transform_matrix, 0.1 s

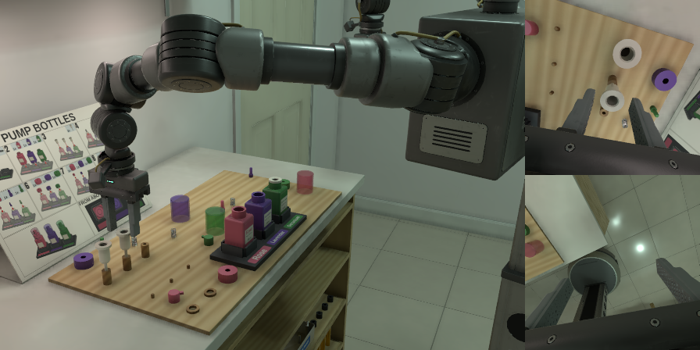R 489 -311 298, 0 0 -100, 0 -100 0, 110. L 552 534 106, 0 0 -100, 96 26 0, 46. Base. Camera -285 1118 595, 59 -72 -36, -77 -63 0
right matrix: 1.000 -0.001 -0.001 0.489 -0.001 -1.000 0.000 -0.311 -0.001 0.000 -1.000 0.298; gripper: 0.110
left matrix: -0.264 0.965 0.000 0.552 0.965 0.264 0.000 0.534 0.000 0.000 -1.000 0.106; gripper: 0.046
base: 0.000 0.000 0.000

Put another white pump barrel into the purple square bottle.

left matrix: -0.263 0.965 0.001 0.553 0.965 0.263 0.000 0.533 0.000 0.001 -1.000 0.103
